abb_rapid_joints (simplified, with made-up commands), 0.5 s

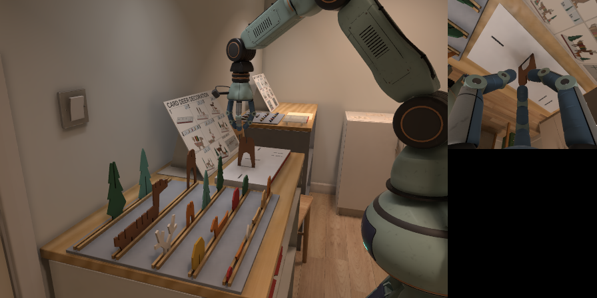R joints 25 26 88 3 60 55, 478 -227 183, 0 0 -100, 15 -99 0, 21, tips 0 -19 146, 16 9 146, -16 9 147. Torso joints 285. Base. Camera 205 824 422, 29 -91 -29, -95 -30 0
MoveAbsJ [25.4,25.9,88.2,3.4,59.5,54.6], v10, fine, tool0;
g_MoveTo 20.8;
Set_thumb [0.0,-18.7,146.2];
Set_index [15.5,8.8,146.3];
Set_middle [-16.1,9.5,146.6];
Set_torso [285.4];
Set_base [0.0,0.0,0.0];

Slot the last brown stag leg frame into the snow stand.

MoveAbsJ [19.9,26.5,85.0,3.0,61.9,39.4], v150, fine, tool0;
Set_thumb [0.0,-18.5,146.1];
Set_index [15.7,8.8,146.2];
Set_middle [-16.2,9.6,146.6];
Set_base [-0.1,0.1,0.0];
